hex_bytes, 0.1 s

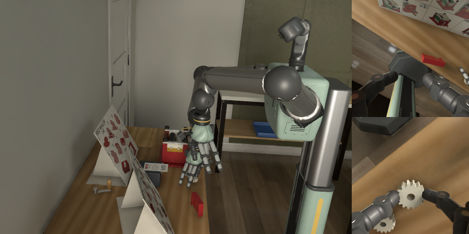R 136 879 1526, 0 100 -2, -56 -1 -83, 28, tips 0 -23 144, 23 88 140, 0 23 146, -23 85 142. L 117 602 1172, 1 100 1, -47 0 88, 34, tips 0 27 145, 23 -103 129, 0 -25 147, -23 -103 129. Base. Camera 909, 2 35 94, 100 -6 0

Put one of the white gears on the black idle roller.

8007EE78673D87485EE4B8008008008007E980580080080080080E7F5800800800800800800BC5800800800800800800800800800800800800800800800
